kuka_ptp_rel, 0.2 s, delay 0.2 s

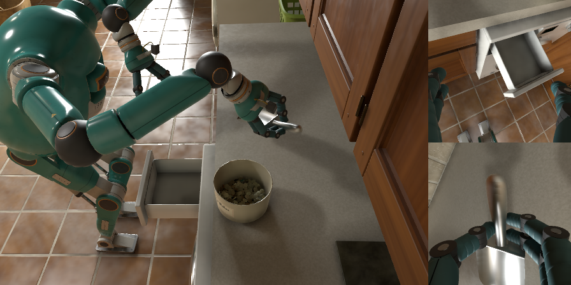R joints 101 79 -50 82 -97 68 -16, 709 -337 125, 64 16 -75, -51 -65 -57, 10, tips 0 -13 145, 12 14 146, -12 14 146. L joints 139 31 -78 117 -105 71 10, 387 -169 87, 43 -41 -81, -45 -87 20, 126, tips 0 75 145, 12 -74 147, -12 -74 147. Torso joints 371. Camera 594 -953 677, -5 71 -70, 100 3 -5

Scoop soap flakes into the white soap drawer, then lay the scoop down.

R: PTP_REL {A1 0.78, A2 4.61, A3 -0.42, A4 6.50, A5 -8.19, A6 4.69, A7 8.76}
R: GRIP(0.0)
